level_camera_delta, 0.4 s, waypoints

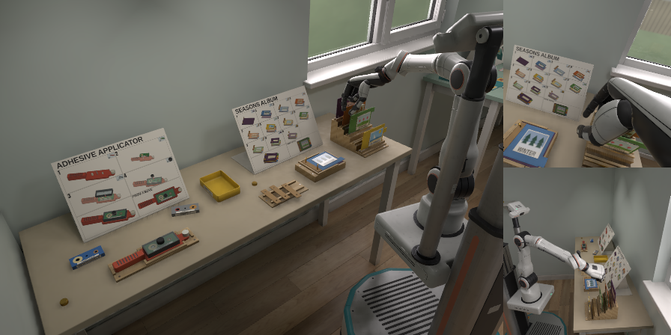R 400 702 1535, -39 91 -16, -53 -7 85, 10, tips 21 43 177, 22 86 178, 9 62 105, -14 57 94, -30 55 85. Base. Camera 924, -2 54 84, 100 4 0

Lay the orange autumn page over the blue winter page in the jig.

R570488569491503515494t500506499i500497500m500500499r500499500l500500500 B500500500
